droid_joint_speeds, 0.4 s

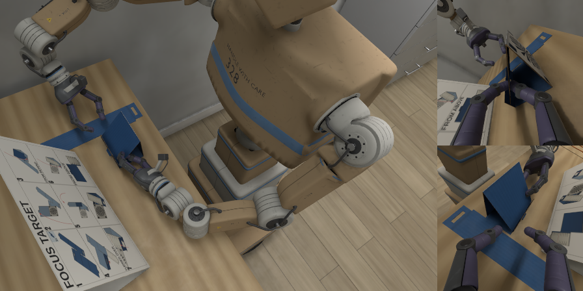R joints 92 30 -120 49 -63 63 80, 436 -252 890, -25 65 -72, 85 51 17, 38, tips 0 -22 145, 0 33 146. L joints 26 -1 -29 67 -52 -3 50, 414 -120 862, 20 -96 -20, -71 0 -70, 0, tips 0 5 145, 0 -6 145. Torso joints 492. Base. Camera 519 359 1764, -35 -35 -87, -82 56 11

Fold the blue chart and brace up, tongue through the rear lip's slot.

[0.21, 0.09, -0.49, -0.27, 0.04, 0.71, 0.15, 1.00, 0.000, 0.043, -0.011, 0.000, -0.046, -0.014, -0.17, 0.07, -0.05, 0.43, 0.13, -0.09, -0.24, 1.00, 0.000, 0.000, 0.000, 0.000, 0.000, 0.000, 0.000, 0.000, 0.000, 0.000]
